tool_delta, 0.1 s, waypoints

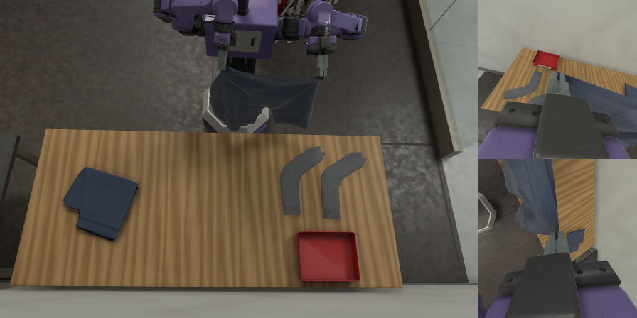R -26 938 677, -5 87 -50, -10 -50 -86, 5. L 328 926 643, 6 38 -92, -100 0 -7, 3. Base. Camera 2274, 3 94 33, 100 -4 0

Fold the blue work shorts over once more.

R497500501499500500499 L500501501499500501497
